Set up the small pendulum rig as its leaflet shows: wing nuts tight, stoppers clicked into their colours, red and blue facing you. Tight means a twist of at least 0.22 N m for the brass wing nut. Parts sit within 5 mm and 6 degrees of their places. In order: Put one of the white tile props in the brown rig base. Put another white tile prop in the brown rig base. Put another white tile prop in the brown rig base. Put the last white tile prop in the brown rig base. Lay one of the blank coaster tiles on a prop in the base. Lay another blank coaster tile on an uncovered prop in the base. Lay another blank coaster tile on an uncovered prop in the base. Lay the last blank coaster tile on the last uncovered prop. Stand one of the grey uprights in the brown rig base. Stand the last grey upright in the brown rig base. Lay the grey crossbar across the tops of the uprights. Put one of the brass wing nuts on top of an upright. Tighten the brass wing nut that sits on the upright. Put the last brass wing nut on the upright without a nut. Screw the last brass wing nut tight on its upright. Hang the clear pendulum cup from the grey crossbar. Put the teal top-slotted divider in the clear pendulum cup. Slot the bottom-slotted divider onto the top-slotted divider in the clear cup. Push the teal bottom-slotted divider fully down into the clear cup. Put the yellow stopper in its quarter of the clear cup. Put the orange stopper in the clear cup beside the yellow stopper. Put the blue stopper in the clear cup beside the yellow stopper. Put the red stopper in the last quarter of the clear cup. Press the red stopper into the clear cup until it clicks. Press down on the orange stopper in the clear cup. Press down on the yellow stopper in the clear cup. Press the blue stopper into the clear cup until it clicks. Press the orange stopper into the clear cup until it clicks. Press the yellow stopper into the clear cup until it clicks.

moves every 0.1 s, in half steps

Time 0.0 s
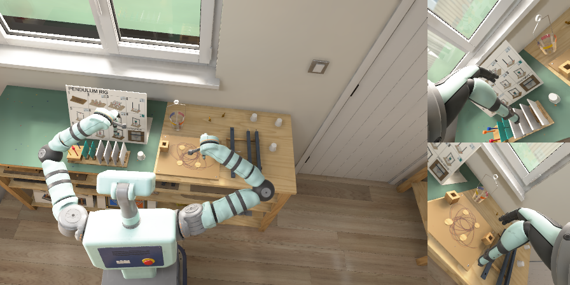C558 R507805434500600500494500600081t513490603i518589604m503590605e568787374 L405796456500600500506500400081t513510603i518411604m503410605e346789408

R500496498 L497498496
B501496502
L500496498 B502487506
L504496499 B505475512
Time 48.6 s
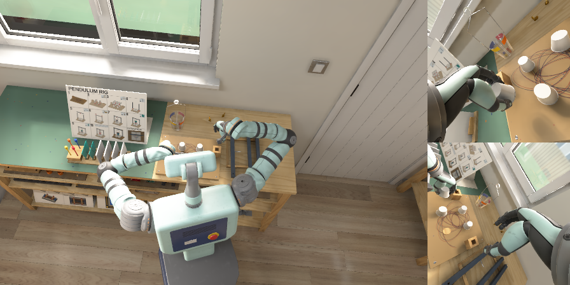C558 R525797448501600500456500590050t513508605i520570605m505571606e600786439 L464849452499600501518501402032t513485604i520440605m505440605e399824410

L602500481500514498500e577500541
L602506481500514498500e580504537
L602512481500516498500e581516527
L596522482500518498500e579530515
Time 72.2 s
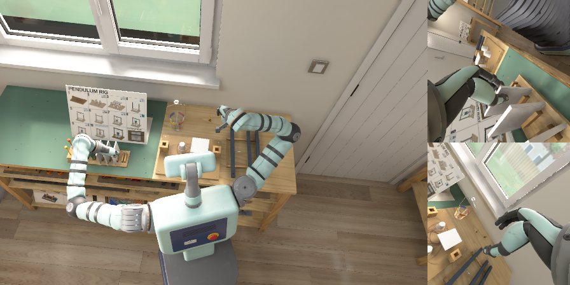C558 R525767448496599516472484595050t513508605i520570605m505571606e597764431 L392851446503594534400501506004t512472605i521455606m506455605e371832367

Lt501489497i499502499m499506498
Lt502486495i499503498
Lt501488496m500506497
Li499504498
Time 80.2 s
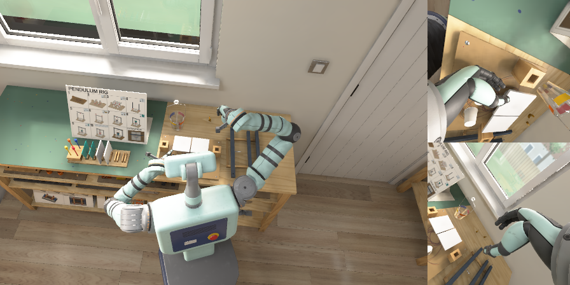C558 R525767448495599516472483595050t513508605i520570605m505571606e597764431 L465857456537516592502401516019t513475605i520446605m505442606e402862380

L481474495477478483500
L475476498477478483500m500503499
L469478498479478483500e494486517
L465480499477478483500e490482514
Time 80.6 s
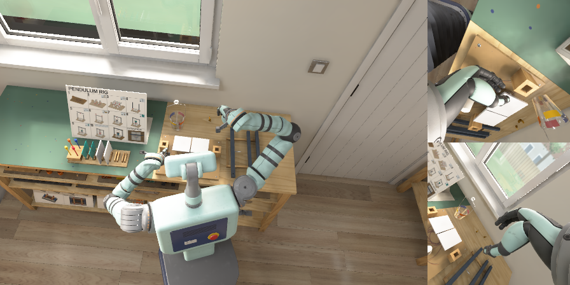C558 R525767448495599516472484595050t513508605i520570605m505571606e597764431 L458853455524527593484406531017t513475605i520446605m505445605e401859384

L460480500477478483500e480476513
L456480500477478483500
L451480499477476483500
L447480500479476483500
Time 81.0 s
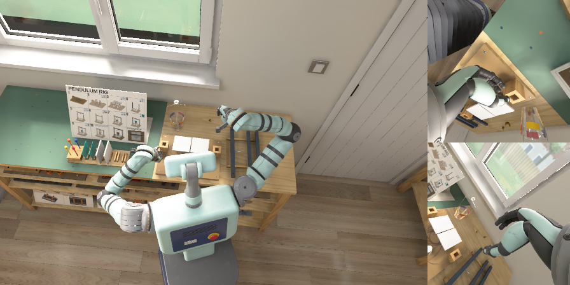C558 R525767448495599516472483595050t513508605i520570605m505571606e597764431 L448849456512541590466416542017t513475605i520446605m505446605e395852386

L443482498479478483500
L441482497479478483500e464470489
L437482495479476483500e465472485
L434482493479476483500e465470483
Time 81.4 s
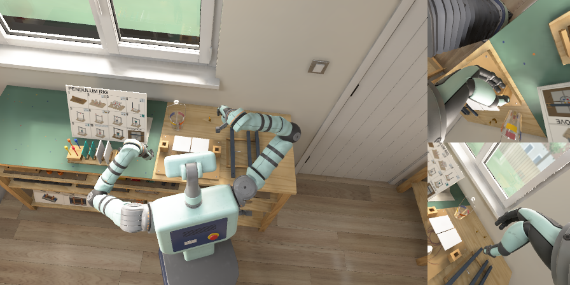C558 R525767448495599516472483595050t513508605i520570605m505571606e597764431 L434846455503554584447429547017t513475605i520446605m505446605e386845384

L432482492479476483500e465468479
L430482490479476483500e464466477
L428482488479476483500e466466477
L428482488480476485500e470466476
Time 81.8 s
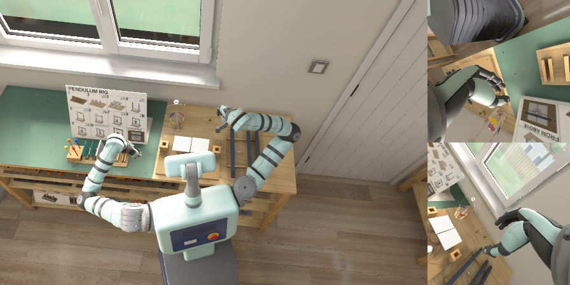C558 R525767448495599516472483595050t513508605i520570605m505571606e597764431 L418843452497567574430445546017t513475605i520446605m505446605e378838378

L429480486480476485500e472466476
L429482484479476483500
L431484484481476483500
L433484484481476483500
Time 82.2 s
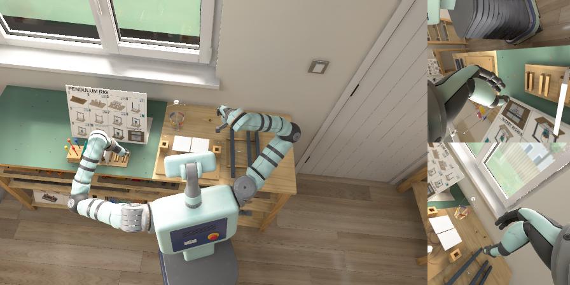C558 R525767448495599516472483595050t513508605i520570605m505571606e597764431 L402840449494578563416463539017t513475605i520446605m505446605e372830372

L435486483481476483500
L439488483481476483500
L445490484481476483500
L451492485481476483500
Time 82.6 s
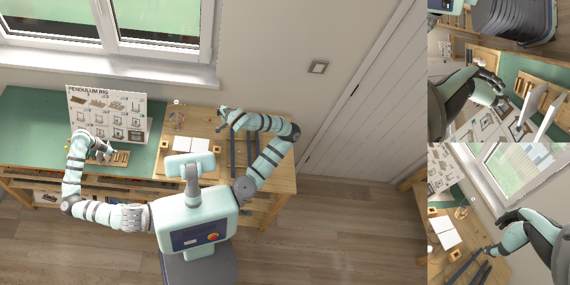C558 R524767448495599516472483595050t513508605i520570605m505571606e597764431 L389839445496587550406480527017t513475605i520446605m505446605e368823366

L458496488482476485500
L464502491481474483500
L475508496481474483500
L484510500484478484500
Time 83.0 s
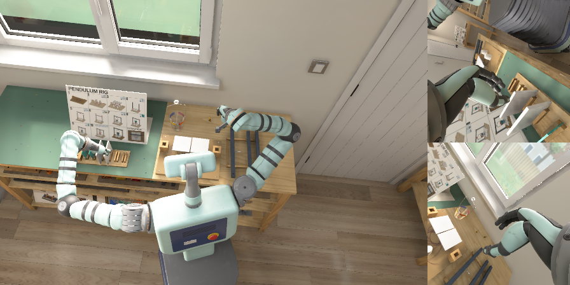C558 R524767448496599516472484595050t513508605i520570605m505571606e597764431 L382840443500593536401497510017t513475605i520446605m505446605e367820364

L492506501490486489500
hold
hold
hold
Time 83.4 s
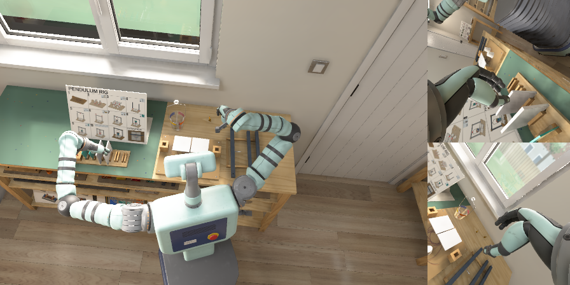C558 R524767448496599516472483595050t513508605i520570605m505571606e597764431 L381841443502594534400500505017t513475605i520446605m505446605e367820365

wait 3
L504496497
hold
L504496497
hold
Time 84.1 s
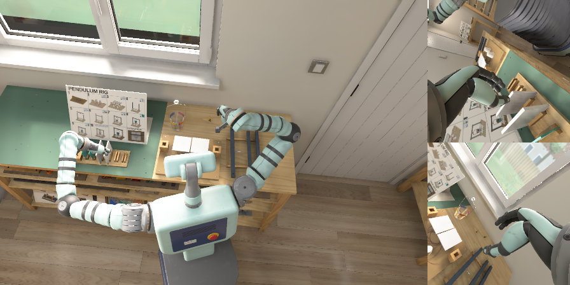C558 R524767448496599516472484595050t513508605i520570605m505571606e597764431 L381841443502594534400500506017t513475605i520446605m505446605e367820364

hold
L501512504
L501528510e510528515
L503530510502500500500
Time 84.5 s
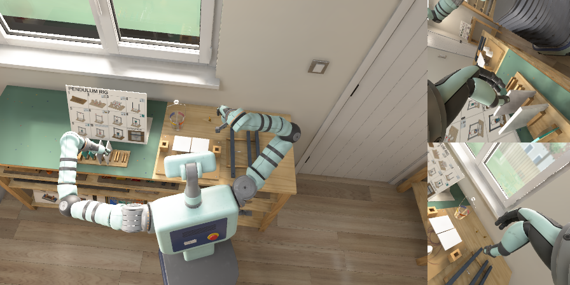C558 R525767448496599516472483595050t513508605i520570605m505571606e597764431 L381844445502594534400500506017t513475605i520446605m505446605e368823366

L503526510
L501524508
L503524506
L503512504
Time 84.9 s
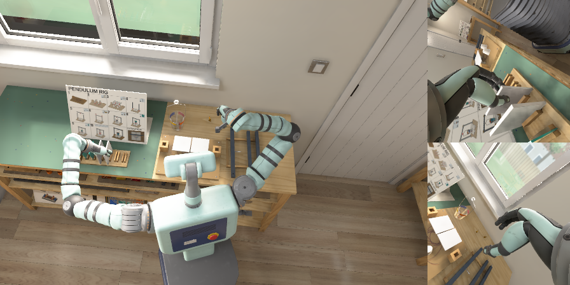C558 R524767448496599516472484595050t513508605i520570605m505571606e597764431 L382851447502594534400500506017t513475605i520446605m505446605e369827367

hold
hold
L502498498t500496499i500502500m500502500
Lt500493499i500505500m500505500
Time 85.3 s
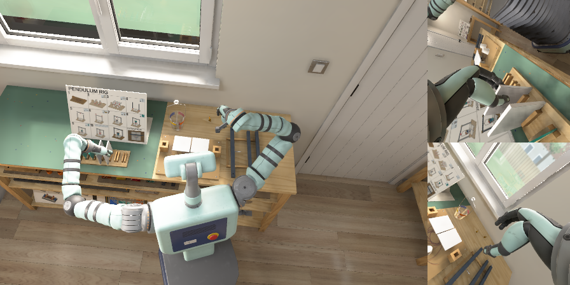C558 R525767448496599516472484595050t513508605i520570605m505571606e597764431 L382851447502594534400500506014t513474605i520447605m505447605e370828367

L502496498
Lt500496500i500505500m500505500
Lt500497500i500505500m500505500
Lt500497500i500505500m500505500
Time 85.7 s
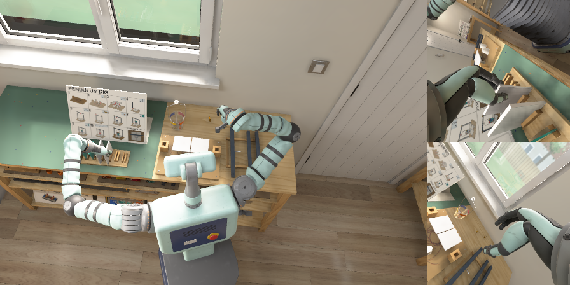C558 R524767448496599516472484595050t513508605i520570605m505571606e597764431 L382851447502594534400500506004t513469605i520453606m505453606e370828367

Lt500501500i500501500m500505500
Lt500496499i499502499m500501499
Lt501491497i499503498m500501498
Lt501487495i499505498m500503497
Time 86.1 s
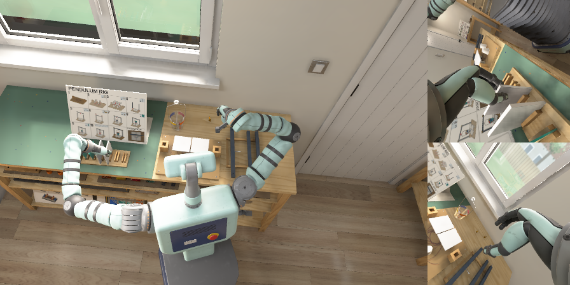C558 R524767448496599516472484595050t513508605i520570605m505571606e597764431 L382851447502594534400500506002t513468604i520454605m505453605e370828367

Lt501489496
Lm500505498
Li498506498
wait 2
L502474498
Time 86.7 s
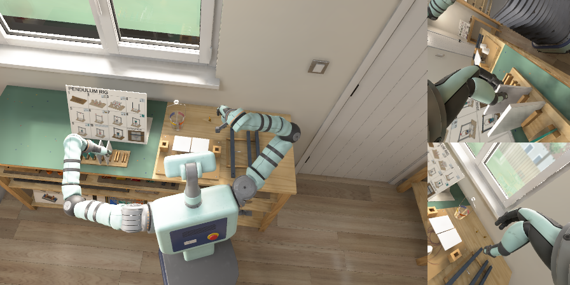C558 R524767448496599516472484595050t513508605i520570605m505571606e597764431 L382851447502594534400500506002t513468604i520454605m506453605e370828367

L502452500500502502500
L507448503505508507500
L513454506512514512500
L526466512516518516500
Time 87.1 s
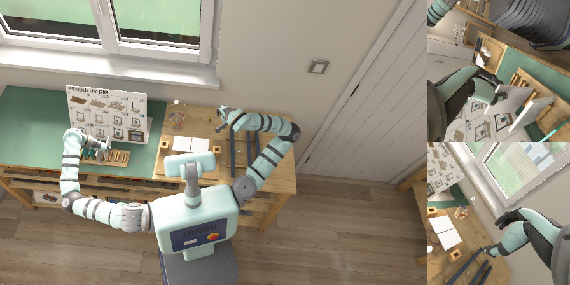C558 R525767448496599516472483595050t513508605i520570605m505571606e597764431 L383841449499592540401493513002t513468604i520454605m506453605e368822369

L537478515519522519500
L549484515521524519500
L559488514521524519500
L567490514521522519500
